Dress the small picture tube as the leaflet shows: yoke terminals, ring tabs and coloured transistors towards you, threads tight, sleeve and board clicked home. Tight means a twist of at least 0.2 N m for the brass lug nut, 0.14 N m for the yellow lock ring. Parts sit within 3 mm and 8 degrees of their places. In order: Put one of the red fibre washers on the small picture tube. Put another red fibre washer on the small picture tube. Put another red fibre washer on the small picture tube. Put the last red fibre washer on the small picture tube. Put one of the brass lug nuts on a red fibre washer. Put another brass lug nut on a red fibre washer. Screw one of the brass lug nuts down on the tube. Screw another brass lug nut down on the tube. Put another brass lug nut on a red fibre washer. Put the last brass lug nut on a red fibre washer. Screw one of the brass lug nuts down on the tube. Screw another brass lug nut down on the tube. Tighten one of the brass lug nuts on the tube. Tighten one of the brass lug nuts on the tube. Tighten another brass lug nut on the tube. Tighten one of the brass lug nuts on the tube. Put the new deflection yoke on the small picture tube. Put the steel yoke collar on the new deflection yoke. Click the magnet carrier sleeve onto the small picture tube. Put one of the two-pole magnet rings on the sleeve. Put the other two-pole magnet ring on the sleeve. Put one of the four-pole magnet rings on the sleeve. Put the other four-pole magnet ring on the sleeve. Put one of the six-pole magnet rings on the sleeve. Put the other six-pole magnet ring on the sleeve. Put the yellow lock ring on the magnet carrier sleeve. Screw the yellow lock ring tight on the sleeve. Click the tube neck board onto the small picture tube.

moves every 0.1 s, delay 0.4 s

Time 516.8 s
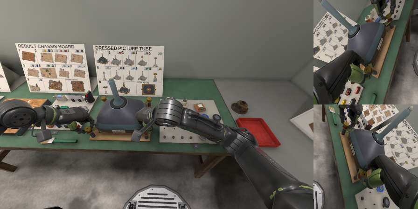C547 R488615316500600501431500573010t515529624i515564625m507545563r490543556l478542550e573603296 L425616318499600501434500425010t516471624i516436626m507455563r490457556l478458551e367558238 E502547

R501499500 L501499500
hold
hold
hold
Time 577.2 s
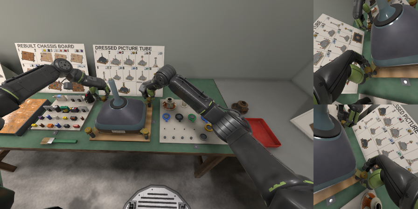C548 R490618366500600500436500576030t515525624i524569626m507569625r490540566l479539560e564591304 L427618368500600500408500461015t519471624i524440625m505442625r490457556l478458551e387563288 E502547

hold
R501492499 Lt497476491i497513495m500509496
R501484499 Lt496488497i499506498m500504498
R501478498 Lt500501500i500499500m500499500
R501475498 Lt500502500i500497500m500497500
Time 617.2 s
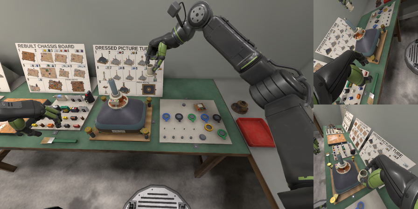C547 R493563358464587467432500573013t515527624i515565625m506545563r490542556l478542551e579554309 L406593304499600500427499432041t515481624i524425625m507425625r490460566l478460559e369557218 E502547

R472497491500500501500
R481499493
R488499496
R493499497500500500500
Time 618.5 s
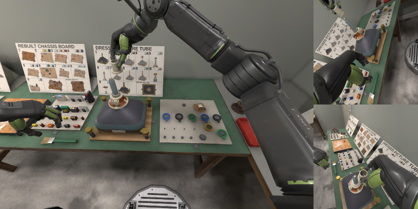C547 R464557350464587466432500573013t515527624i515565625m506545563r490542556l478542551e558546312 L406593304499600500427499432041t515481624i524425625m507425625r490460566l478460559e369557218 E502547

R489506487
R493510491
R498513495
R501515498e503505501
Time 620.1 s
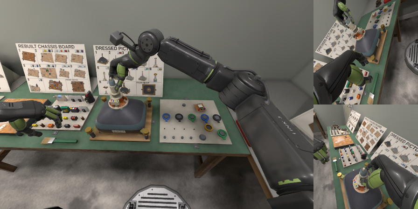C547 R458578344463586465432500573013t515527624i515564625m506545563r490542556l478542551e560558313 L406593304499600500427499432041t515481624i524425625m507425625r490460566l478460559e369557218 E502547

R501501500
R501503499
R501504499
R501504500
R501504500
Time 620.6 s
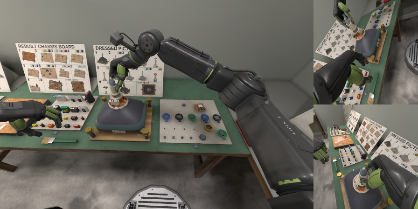C547 R458578344463586465432500573013t515527624i515564625m506545563r490542556l478542551e560558313 L406593304499600500427499432041t515481624i524425625m507425625r490460566l478460559e369557218 E502547

R502504499
hold
R501503500
hold
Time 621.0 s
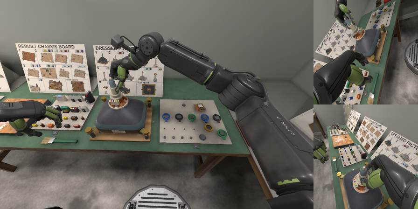C547 R458580344463586465432500573013t516527624i515564625m506545563r490542556l478542551e560559313 L406593304499600500427499432041t515481624i524425625m507425625r490460566l478460559e369557218 E502547

hold
R501499500500500500500
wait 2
Rt499514497r500501500
R501499500
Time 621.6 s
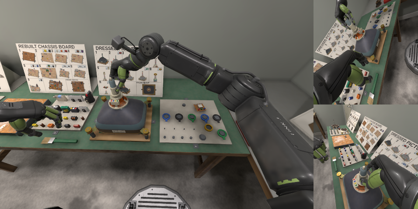C547 R458580344462586465432499573013t516527624i515564625m506545563r490542556l478542551e561559313 L406593304499600500427499432041t515481624i524425625m507425625r490460566l478460559e369557218 E502547

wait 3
Ri502487496
Rt500507498i501494498
Rt500499500i500501500
Rt500498500i500502500
Rt500496500i500504500
R501499499t500494500i500507500m500500502r500499502l500499502
Rt500496500m500499507r500497504l500499503
Rt500499500m500498508r500498506l501498506
Rm500499507r500499504l500499504
R505498502t500490500i500511500m500500505
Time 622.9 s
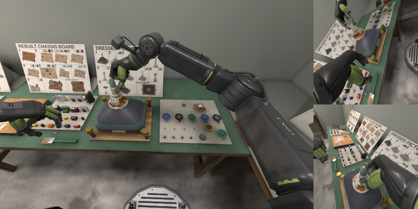C547 R459580344463586465432500573017t516524625i515566625m506545563r490543556l478542551e561559313 L406593304499600500427499432041t515481624i524425625m507425625r490460566l478460559e369557218 E502547

R510496507i500511500m500500502r500500502l500500502
R519493514m500500502
R527490518r500500502
R536497515r500500502l501500501
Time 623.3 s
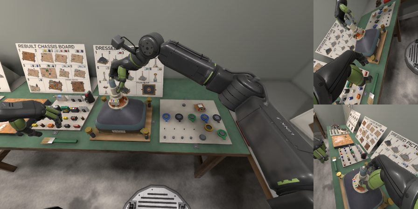C547 R458580344463586465432500573022t516520625i515572625m506543571r490540562l478540556e561559312 L406593304499600500427499432041t515481624i524425625m507425625r490460566l478460559e369557218 E502547

R543511507500500499500r500500502
R548523500l500500501
R549527497r500500501e541518488
R548529496l500499501e540517485
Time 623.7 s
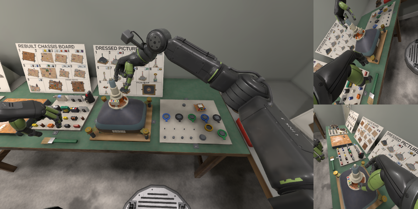C547 R466577350462586465432500573038t515510625i515583625m506543574r490540564l478540558e564559312 L406593304499600500427499432041t515481624i524425625m507425625r490460566l478460559e369557218 E502547

R547529496
R547528495
R547529495
R547530496
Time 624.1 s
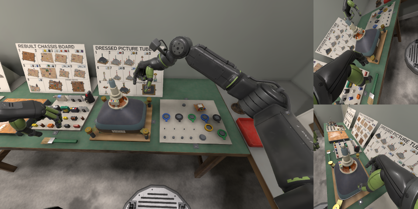C547 R485586351463586465432500573038t516510625i515583625m506543574r490540566l478540559e580566308 L406593304499600500427499432041t515481624i524425625m507425625r490460566l478460559e369557218 E502547

R546531496501499499500
R543533496
R538534497500500500500e520511480
R531531498
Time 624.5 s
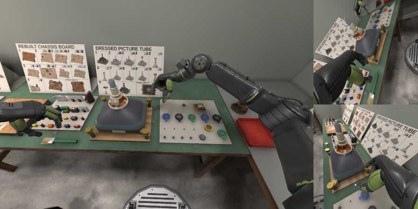C547 R508601349463586465432500573038t516510625i515583625m506543574r490540566l478539559e599576297 L406593304499600500427499432041t515481624i524425625m507425625r490460566l478460559e369557218 E502547

R524528498
R516522498
R509516499
R504509500
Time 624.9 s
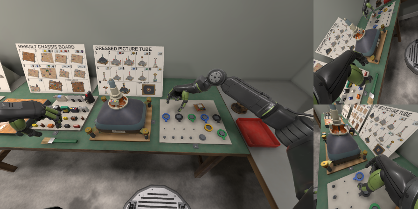C547 R525615348464587466432500573038t515510625i515583625m506543574r490540566l478539559e608581288 L406593304499600500427499432041t515481624i524425625m507425625r490460566l478460559e369557218 E502547

R501505500
R500502499
hold
hold
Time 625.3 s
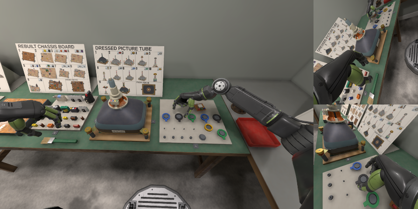C547 R531623347464587466431500573038t515510625i515583625m506543574r490540566l478539559e609584286 L406593304499600500427499432041t515481624i524425625m507425625r490460566l478460559e369557218 E502547

R501499500
hold
hold
hold
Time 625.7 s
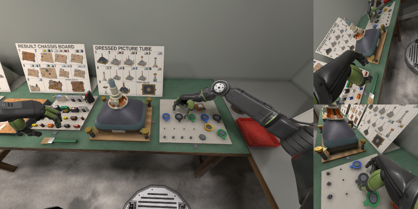C547 R531625347464587466431500573038t515510625i515583625m506543574r490540566l478539559e609584285 L406593304499600500427499432041t515481624i524425625m507425625r490460566l478460559e369557218 E502547

hold
hold
hold
R500500500
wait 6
R502506500
R502513500
R501515500
R501512500
R501507499
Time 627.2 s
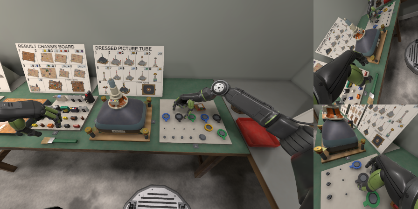C547 R531625347464587466431500573038t515510625i515583625m506543574r490540566l478539559e609584286 L406593304499600500427499432041t515481624i524425625m507425625r490460566l478460559e369557218 E502547

R501504499t500505500i500495500
R501502500
R501501500i500495500
Rt500504500i500495500
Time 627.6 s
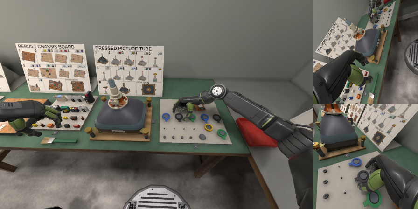C547 R531631347464587466431500573038t515510625i515583625m506543574r490540566l478539559e608587285 L406593304499600500427499432041t515481624i524425625m507425625r490460566l478460559e369557218 E502547

Ri500495500
Rt500504500i500495500
Rt500504500i500495500
Rt500504500i500495500
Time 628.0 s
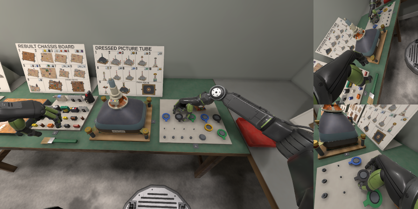C547 R531632347464587466431500573032t516514625i515578625m506543574r490540566l478539559e607588285 L406593304499600500427499432041t515481624i524425625m507425625r490460566l478460559e369557218 E502547

Rt500502500i500498500
Rt500508499i501493499m500500498r500500498l501500499
Rt500513497i501488497m500500497r500500497l501500497
R501498500t500514497i501487497m500500497
R501492499t501514498i502486497m500500497r500500497l501500497
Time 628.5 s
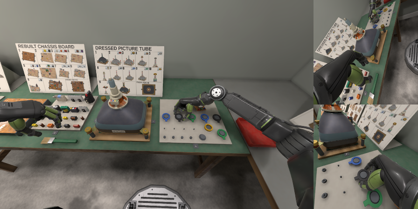C547 R531632347464587466431500573025t515518625i515573626m506543574r490540566l478539559e608588285 L406593304499600500427499432041t515481624i524425625m507425625r490460566l478460559e369557218 E502547

R500483499t501513498i502487497m500500497r500500497l501501497
R499473499t501512498m500500497
R497466499i501488498m500500497r500500497l500500498e503484505
R491459499m500500497l500500498e501481508
